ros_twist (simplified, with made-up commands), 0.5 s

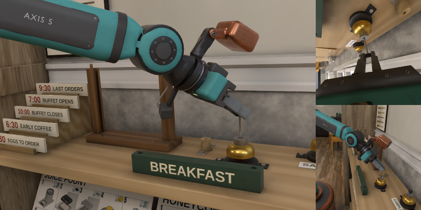R 721 -297 975, 72 -31 -62, 41 91 2, 16. Camera 151 -645 1129, 68 70 -20, 71 -71 -7

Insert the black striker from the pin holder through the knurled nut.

twist: {linear: {x: -0.001, y: 0.000, z: -0.025}, angular: {x: 0.00, y: 0.00, z: 0.00}}
gripper: {position: 0.000}
